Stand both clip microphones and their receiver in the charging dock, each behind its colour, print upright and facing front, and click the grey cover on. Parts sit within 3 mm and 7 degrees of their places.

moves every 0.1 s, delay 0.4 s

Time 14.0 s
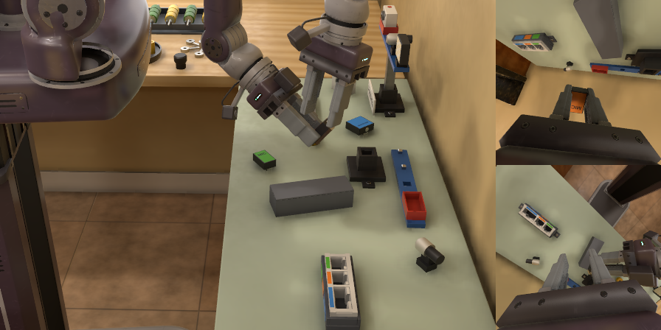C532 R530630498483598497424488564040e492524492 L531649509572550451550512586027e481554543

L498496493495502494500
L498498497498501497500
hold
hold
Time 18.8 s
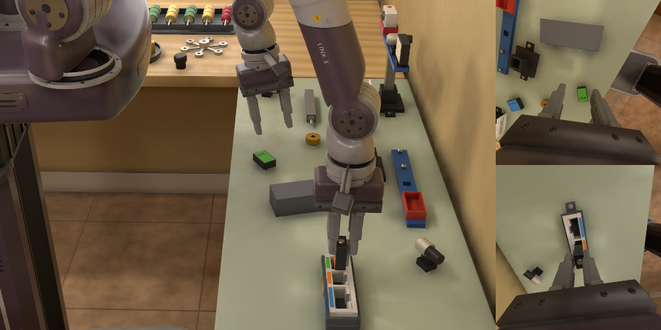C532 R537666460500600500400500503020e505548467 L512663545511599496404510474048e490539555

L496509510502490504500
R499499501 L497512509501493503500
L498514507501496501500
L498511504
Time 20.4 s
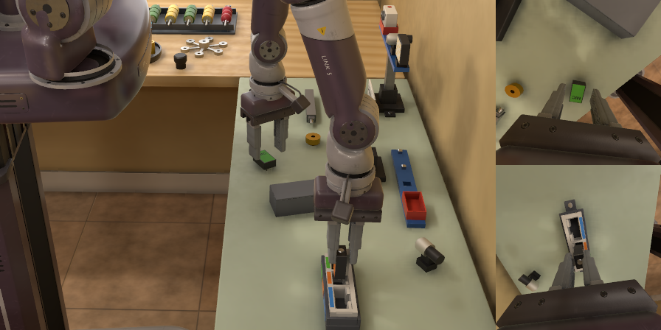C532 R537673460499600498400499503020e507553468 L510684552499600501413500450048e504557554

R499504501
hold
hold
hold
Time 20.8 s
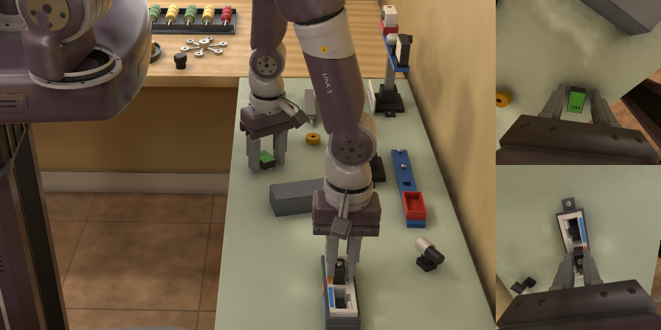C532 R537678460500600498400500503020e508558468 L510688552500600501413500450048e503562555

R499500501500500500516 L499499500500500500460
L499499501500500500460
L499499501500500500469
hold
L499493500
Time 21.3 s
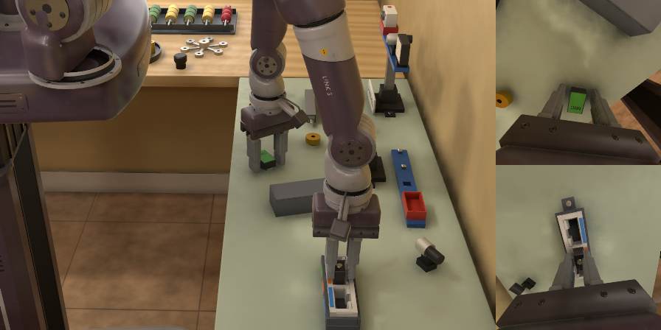C532 R537678460500600498400500503020e508558468 L510688552500600501413500450046e503562555

R499497500 L499483500
R499493500 L501469495500503499500
R499489501 L503457486499508497500
R499483502 L505458481499515494500
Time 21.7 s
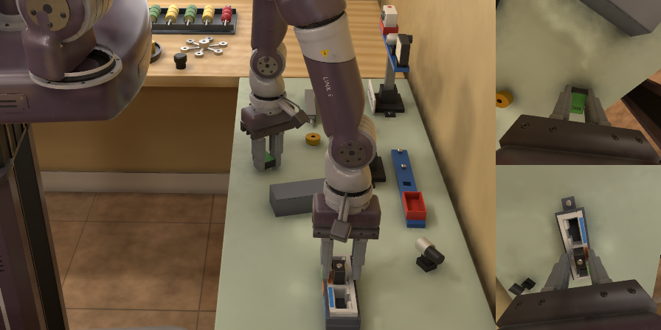C532 R537679460500600498400500503036e508559468 L510688552499600501413500450027e503561555

R499478503501499499500 L505471481498521491500
R499476504502499499500 L506481481497524489500
R498472510502501500500 L508484480497528486500
R496466519501505502500 L509484478498532482500
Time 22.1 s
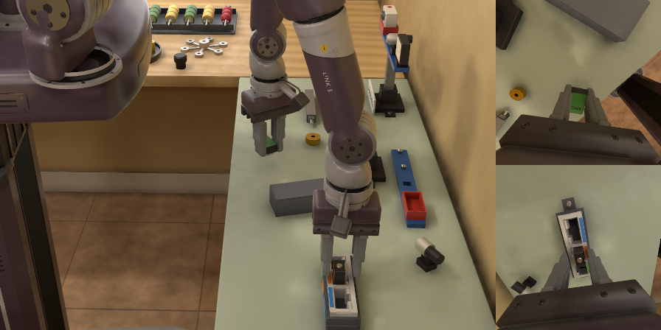C532 R537676460500600498400500503036e507555468 L511673548504600499409503458027e499545552

R495463525500510503500 L510484476499534479500
R494465529500514504503 L510485475500535477500
R494467531500515505500 L509485474502534476500
R494468532499515505500e497489511 L510485473503533475500e490506492
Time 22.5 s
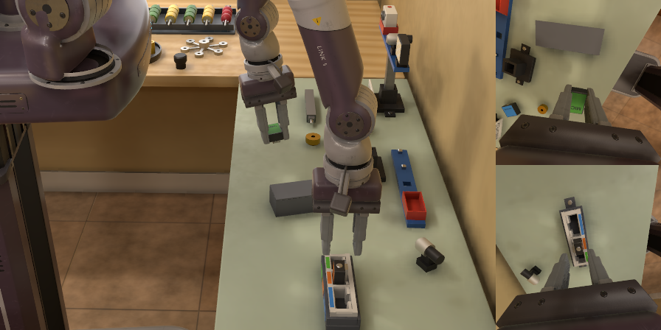C532 R537664464500600500400500504036e504544471 L515665539521597491402520495027e493540548

R493468533498516505500 L510486473505531474500
R492469534498516504500 L509486473506530473500
R493471533497516504500 L508486474507528472500
R494474531497518505500 L508488474508527471500
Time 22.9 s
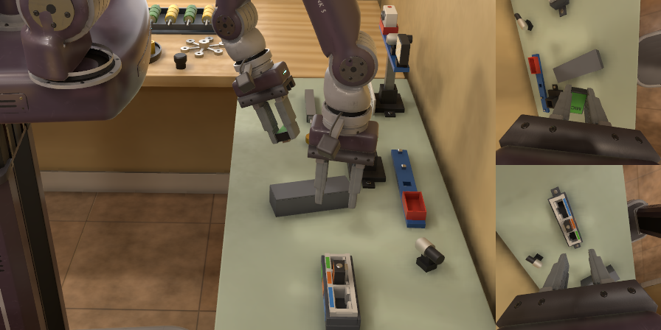C532 R535650476495600500403495524039e499533480 L519659527544586476425551542027e489540544

R495479525497517504500 L508488474509525469500
R496485519497514504500 L508488475509523467500
R497490512498510503500 L507489477510520466500
R498494507499506501500 L506490479511517465500
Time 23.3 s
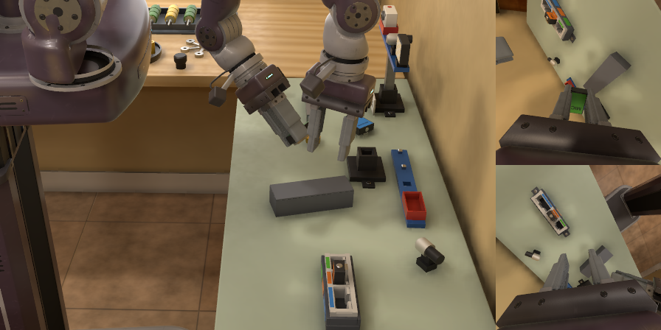C532 R532637490489599498412491547039e494526488 L523653515562567459476566571027e487546539

R498497504499503500500 L505491481511514465500
R498498503500502501500 L504491484511511466500
L502493488509508473500
R499499501500500500500 L501496492506505481500
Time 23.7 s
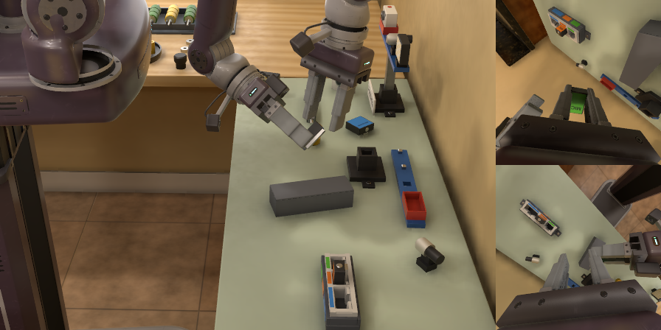C532 R530631497484599497423489563039e493524491 L527648504573541444532552579027e487558535

L500497496503503489500
L500498499501501495500
hold
hold
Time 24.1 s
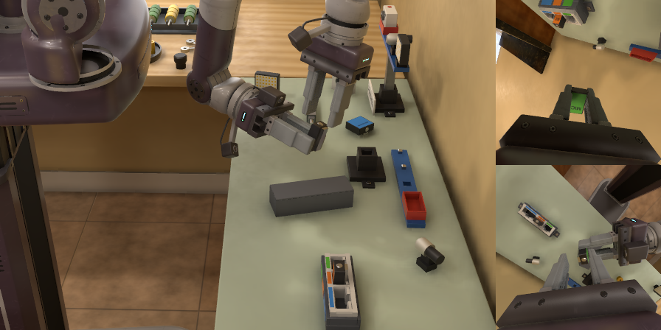C532 R530631498483598498424488564039e493524492 L528645498576515437560519577027e487569532

R499501501500500500495 L499499501500500500500
R499508503500499501500
R498515506501499502500
R497516505501499501500
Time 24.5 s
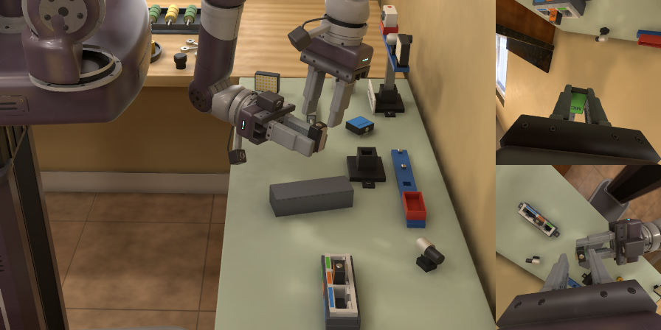C532 R530631498483599497424489564039e493524492 L529645497576511436563513577027e487570532

R497513503
R497508501
R498504501
hold
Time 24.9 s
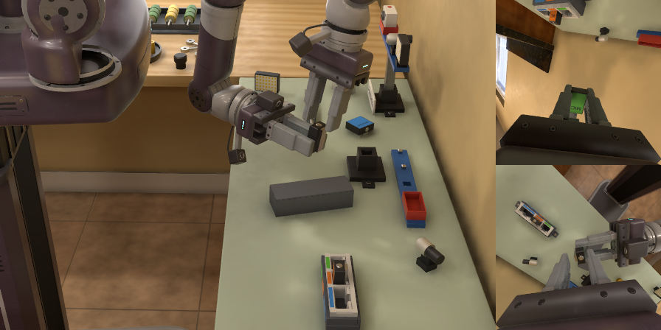C532 R530635500481598498424486563034e495528493 L529645497576511436563513577027e487570532

hold
R499498500500500500466
hold
L499499500
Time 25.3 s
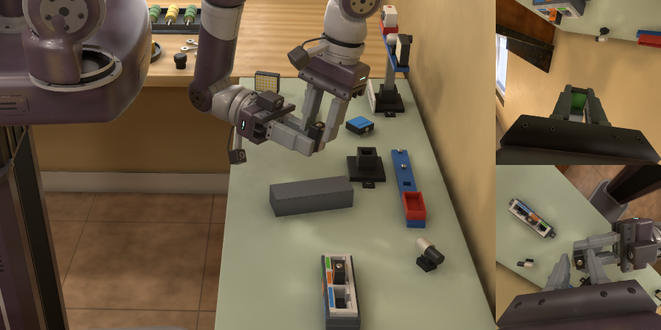C532 R529639500481598498424487563034e496529493 L529645497576511436563513577027e487570532

hold
R499499501
hold
hold
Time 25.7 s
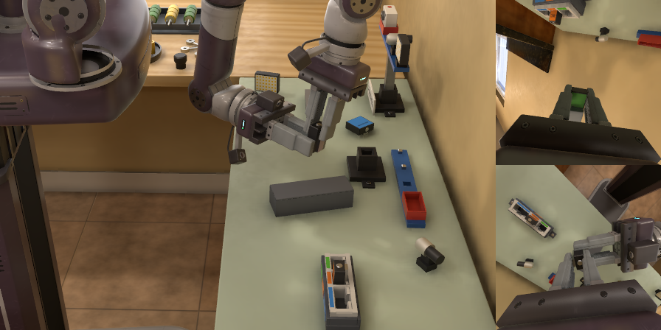C532 R529639500481598498424487563020e496529493 L529645497576511436563513577027e487570532

hold
L499499500500500500521
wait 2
L499499501
R499499500 L498499502
R502499496500499499500 L491498509
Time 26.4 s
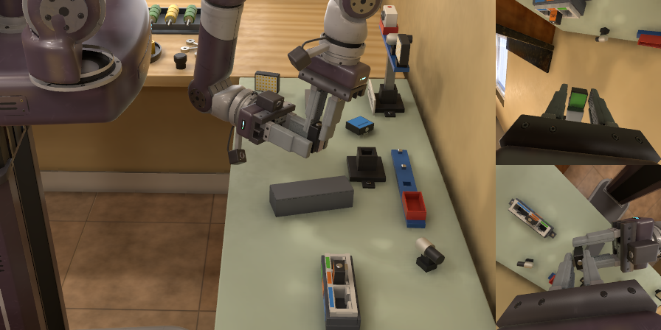C532 R529639500481598498424487563020e496529493 L529645497576511436563513577048e487570532

R505500492500497498500 L486497518502499500500
R507503487501492498500 L493500531511496502500
R508507482503487497500 L504503543521494504503
R508512476504483495500 L512506550527493507500
R508516472504481494500 L516508551529494509500
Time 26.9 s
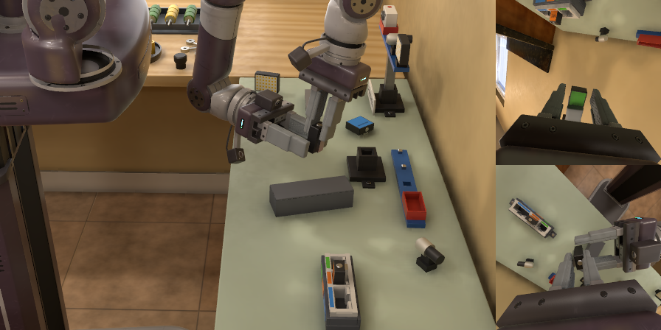C532 R530639498482598498423487562020e497529492 L526644499576511436563513577048e487569533

R506520470503480494500 L518508552528494511500
R504522470502480494500 L518508554526495512504
R504523472501480494500 L519509555524496514500
R503525474500481495500 L520509557523496515503
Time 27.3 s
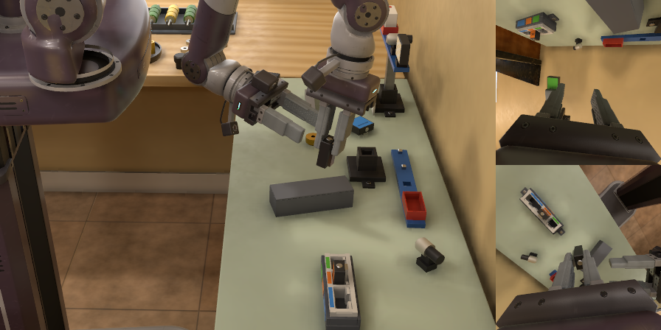C532 R534643489488599500411489544020e499532486 L529646518579535450556492583051e491556544

R502525478500485495500 L521510557521497517500
R501525482500489496500 L521511556518498518503
R500520489 L520512556516500520500
R499515495500499499500 L520512554514502521500
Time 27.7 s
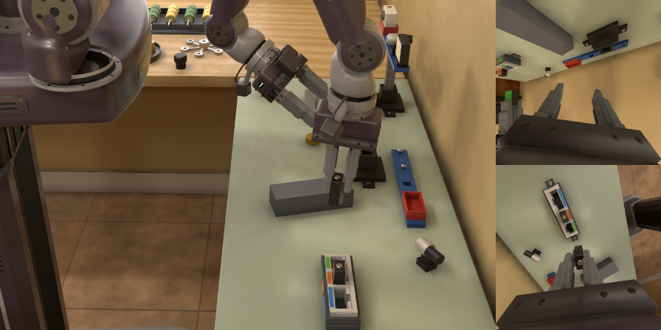C532 R537653476496600501401496515020e502539478 L538650541572564473555471578058e495543559

R499508498 L516511546511504519500
R499504499e500503499 L513510536507505516500e515507520
R499501500 L512509534506504515500
R499501500 L515516541505503515500
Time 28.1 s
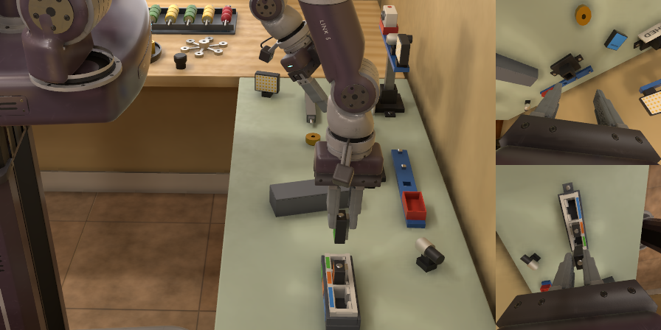C532 R538663469500600500400500502020e505546473 L547656564552585493563467570061e499540573

L518523546502504516500
L514522534493504510500
L507517517484502502500
L504511505481501497500
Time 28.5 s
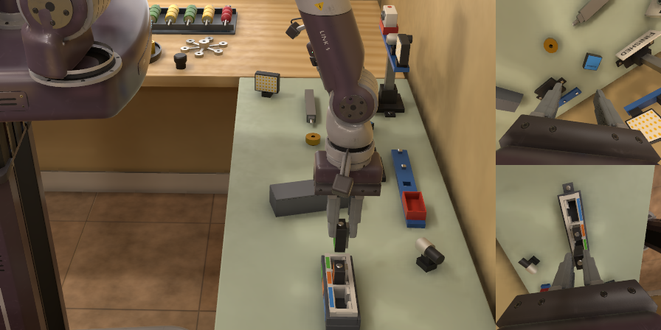C532 R538666469500600501400500502020e505547473 L553661581529596501575476562061e506546581

L503507501485501496500
L502505500490501497500
L500504500
L499502499
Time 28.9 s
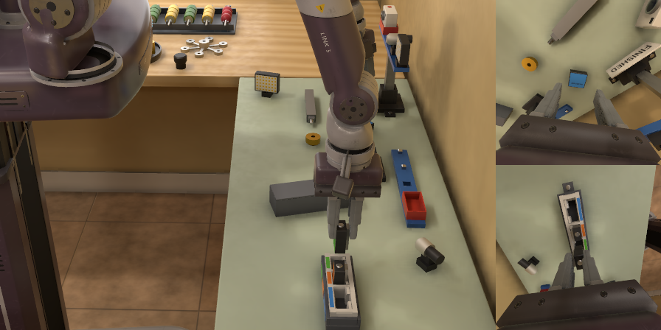C532 R538666469500600500400500502020e505547473 L559670592517597485579495561061e508558595

L499500499500500500500
hold
hold
R499507500 L499508500499500499500
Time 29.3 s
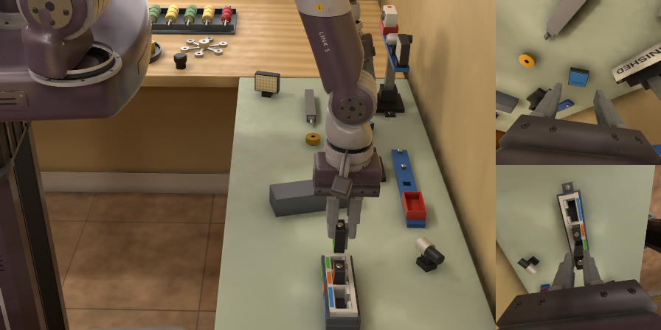C532 R538666469500600500400500502020e505547473 L560672592520594473580500560061e508562598

R499515501499501501500 L499517499
R499517501 L499526498
R499515500 L499529498
R498515500 L498523499
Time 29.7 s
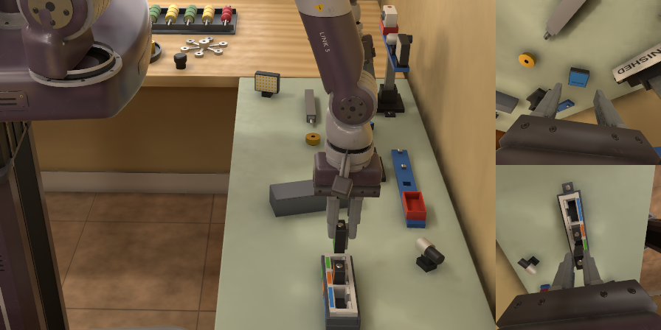C532 R538666469500600500400500502020e506548473 L560672592520594473580500560061e508563598

R498514500 L499513500
R498513501 L499507500
R499510501
R499505501 L499500500
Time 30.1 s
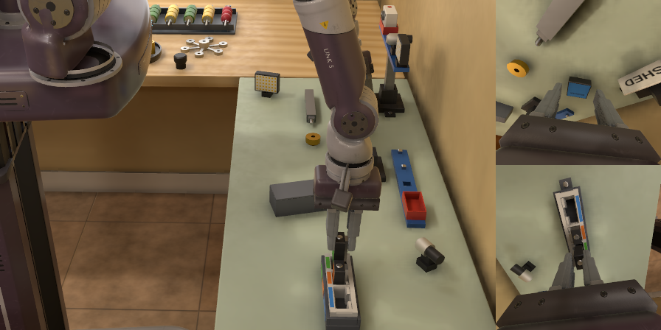C532 R538674469499600499400499503020e508554473 L560684591520594472580501559061e509574598

R499501501
hold
hold
R499501501500500500516 L499499500499501500460
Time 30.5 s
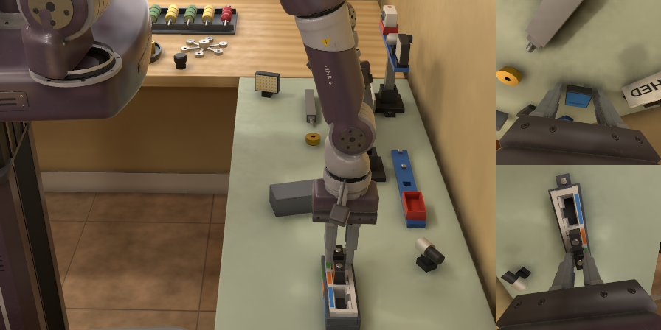C532 R538678469499600499400499503020e509558473 L560687591521594472580500560061e509576598

L499499500499501500460
L499499500500500500460
L500499500501500500490
R499501501501500500500 L500499500500500500490
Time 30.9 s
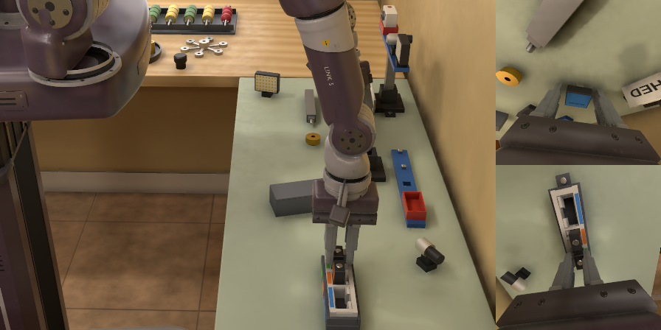C532 R538678469499600499400499503020e509558473 L560687591521594472580500559061e509576598

L499499500500500500490
hold
hold
L498493500
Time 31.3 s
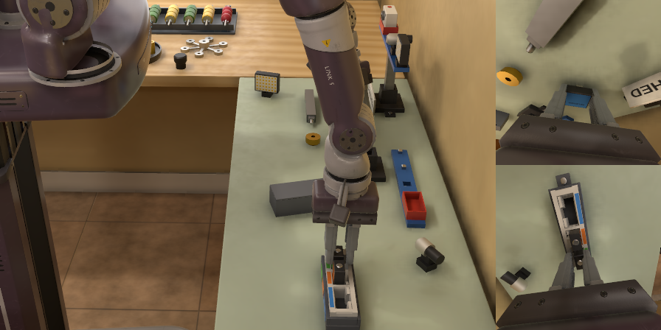C532 R538679469499600499400499503035e509559473 L560687591520594472581500559043e509576598

R499497500 L499483500
R499494500 L495475498506499501500
R499489500 L487472495516499503500
R499481499 L483468486521501502500
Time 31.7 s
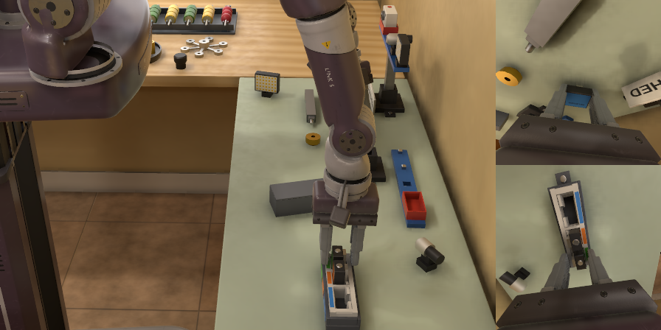C532 R538679469499600499400499503036e509559473 L560687591520594472581501559043e509575598

R499471499501500500500 L482464473518504501500
R498463500501502500500 L481464462512506499500
R497457501500506500500 L482467454505508497500
R497461502500508500500 L485474455500507495500
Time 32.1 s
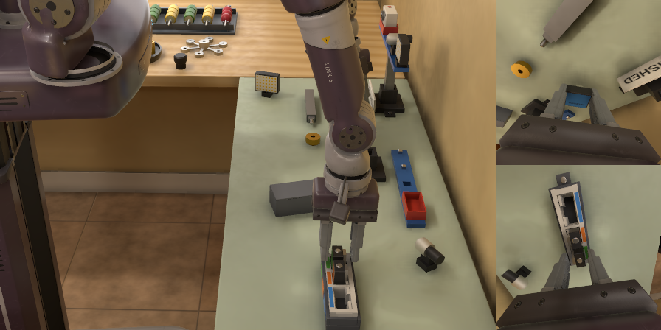C532 R538676469499600499400499503036e508554473 L557677590519597486580493559043e509559590

R498471502500508500500 L490482465498504493500
R499478502500508500500 L495487474497502492500
R498480501500508500500 L496489477497501492500
R498480501500508500503 L495489476497501492500
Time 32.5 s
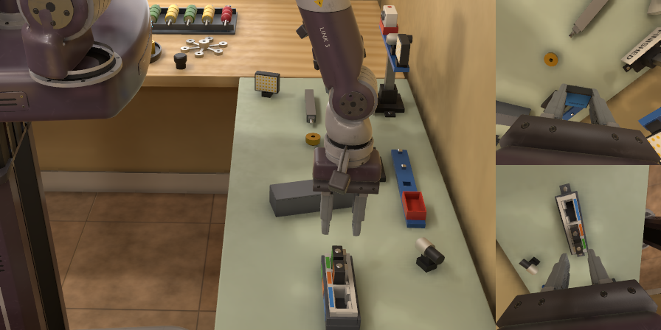C532 R537659469500600500400500509036e502540474 L550662573522598499585481550043e505543574

R497479501500508500500 L495489474496501491500
R498478501500508500500 L495490473495501490500
R497478501500509501500 L496490473494501489500
R498478502500509500500 L496490474494501489500
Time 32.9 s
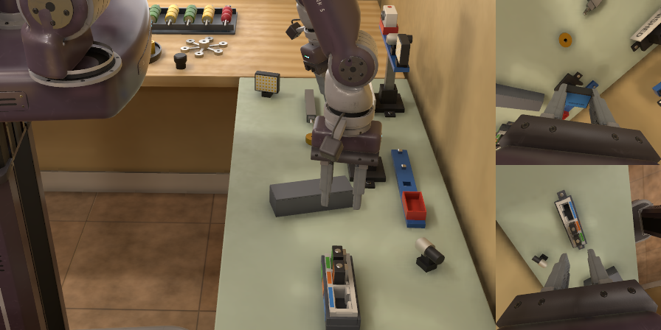C532 R537650470500600500402500521036e498533475 L547657562533594496583473549043e500538568

R498485502500506500500 L496493483496500492500
R498494501 L498497494498500497500
hold
L500499501
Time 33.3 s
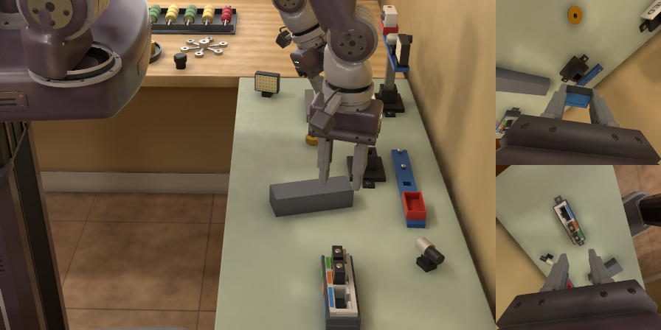C532 R536640470500600500406500534039e494527476 L546653550547587489579464550043e497536562

hold
R499495501500501500500 L498497497499500498500
R498488501500504500500 L497495487496501495500
R498484501500507500500 L496493480494501493500
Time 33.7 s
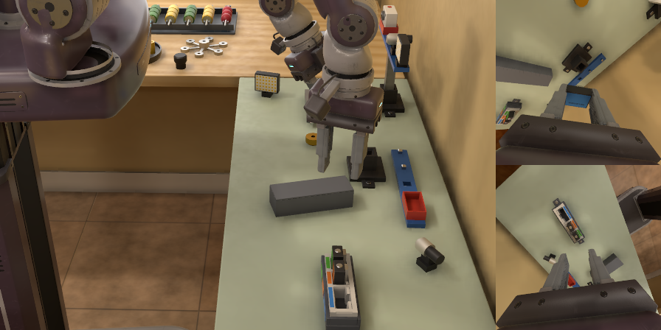C532 R535638470500600500407500537039e493526476 L545652547551585486577462551043e496536561

R498482501500508500500 L496492478494501492500
R498482501500507500500 L497492479494501492500
R497480502500509500500 L496491476492502491500
R497473502499515500500 L495487463487502487500
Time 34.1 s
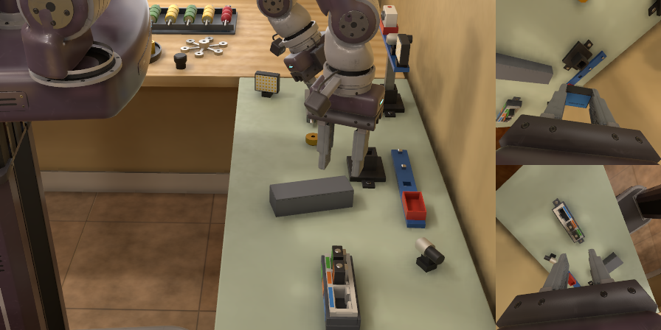C532 R535635471500600500409499541039e491524476 L545650544555582483576460552043e495536559

R497467502499518500500 L493484451483503484500
R496472502500516500500 L492483446480504484500
R497481501500513500500 L492483445478505484500
R499489501500508500500 L493483446476505485500
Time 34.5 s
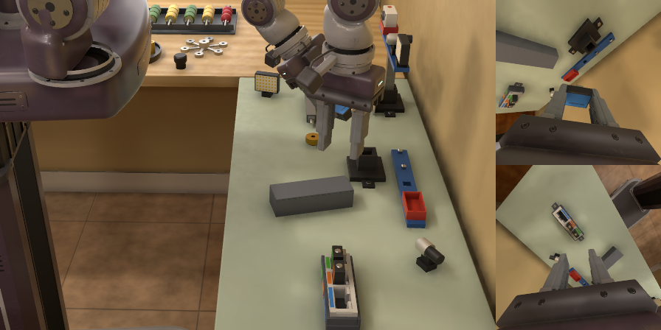C532 R535627471500600500415500553039e486518477 L543647533565572473571457555043e493538552

R499493501500504500500 L493484448475506486500
R499496501500502500500 L493485451473506487500
R499498501500501500500 L492485453472507488500
L491486456471507489500
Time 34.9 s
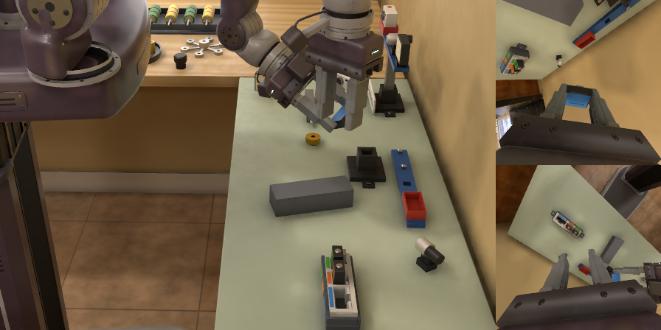C532 R534616472500600500429500571039e481514478 L540640509576544452564459565043e490548540

L492487461470508490500
L493488467471508491500
Re501500500 L493490473475508493500e455559529
L494493482482506495500
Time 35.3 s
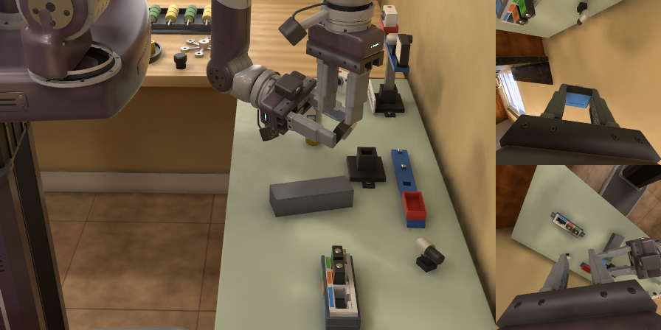C532 R534615472500600500431500573039e481513478 L537634487576507435565476572043e487564530

Re501500500 L492490489487505496500e464537529
L494491495492503497500
L498497499497501499500
hold
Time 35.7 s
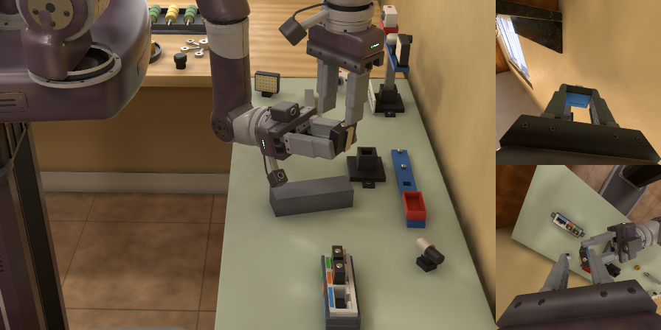C532 R534615471500600500431500573039e481513478 L536631474568474431570495571043e478583532

hold
hold
hold
hold
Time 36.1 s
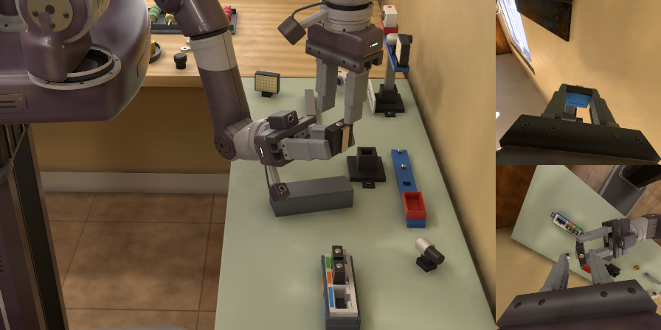C532 R534615472500600500431500573039e481513478 L534629471564465432573500569043e474589535

R500507504500499501495
R502516507499497501500
R502518506
R501515504
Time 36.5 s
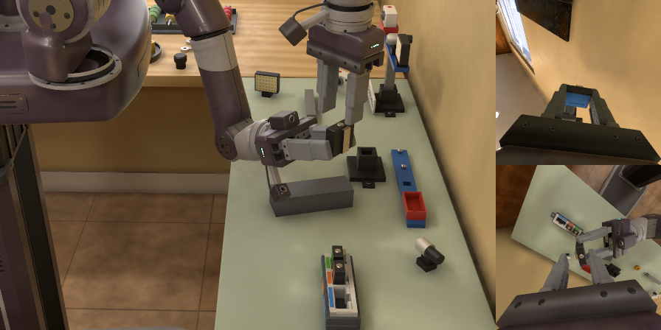C532 R534615472500600500431500573039e481513478 L534629471565465432573500569043e474589535

R500509502
R498504501500500500500
hold
hold
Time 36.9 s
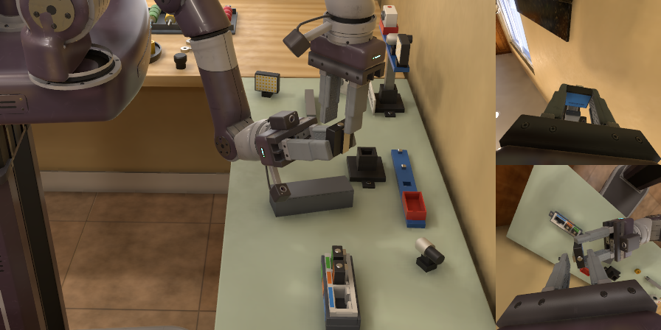C532 R535622473499600499429500571034e486517479 L534629471565465432573500569043e474589535

R500499501500500500466
hold
R499499501
hold
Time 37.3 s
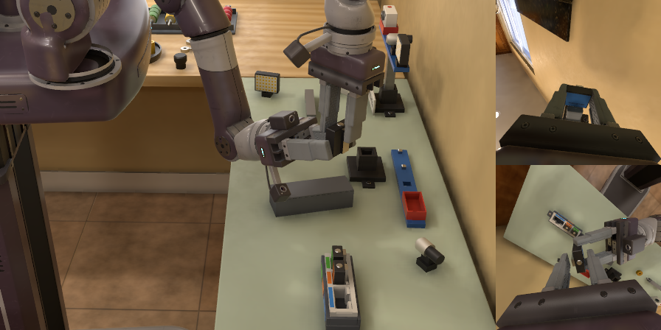C532 R535624473499600499429500571034e487518479 L534629471565465432573500569043e474589535

hold
hold
hold
hold
R498498502
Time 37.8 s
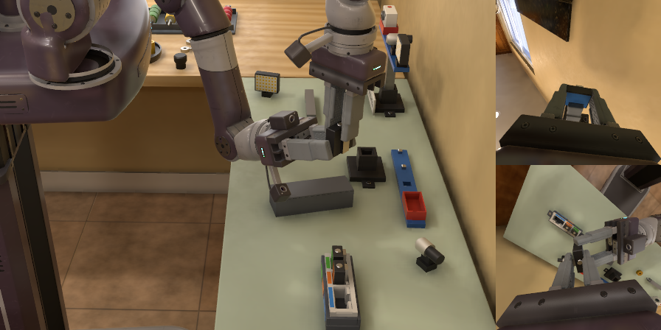C532 R535624473499600499429500571020e487518479 L534629471565465432573500569043e474589535

hold
R498499502
hold
hold
L500499500500500500521
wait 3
